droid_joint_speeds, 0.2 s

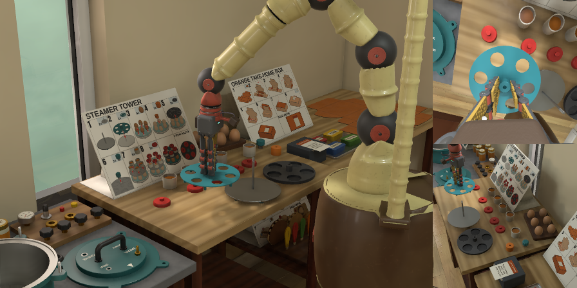R joints -3 7 26 104 0 42 14, 534 29 137, 1 0 -100, -18 -98 0, 26. Torso joints 224. Base. Camera 75 1824 928, 22 -91 -36, -97 -24 0

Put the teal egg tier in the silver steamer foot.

[0.24, -0.38, -0.10, 0.23, -0.01, 0.26, -0.19, 0.89, 0.000, 0.000, 0.000, 0.00]
